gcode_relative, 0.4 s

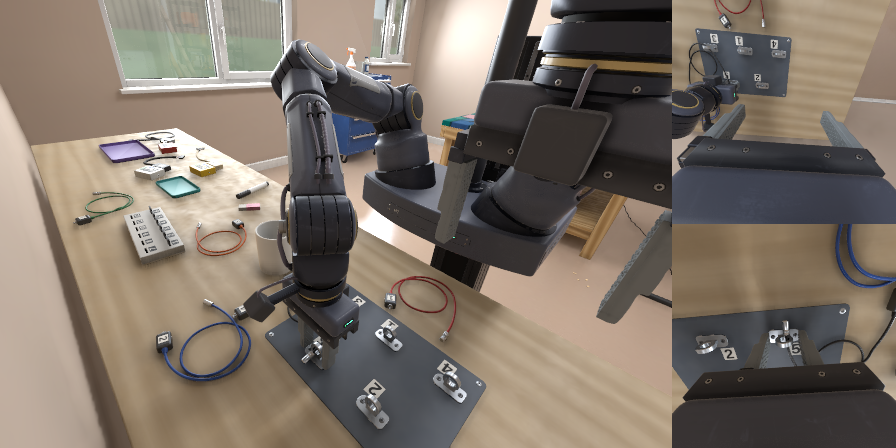R 549 58 24, 0 0 -100, 1 -100 0, 40. L 514 249 292, 0 0 -100, 0 100 0, 110. Base. Camera 751 281 426, -61 -60 -51, -72 69 5

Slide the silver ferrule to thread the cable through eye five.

T1 G91 G1 X13.6 Y0.1 Z-4.0 A0.2 B0.0 C0.0 S40.5
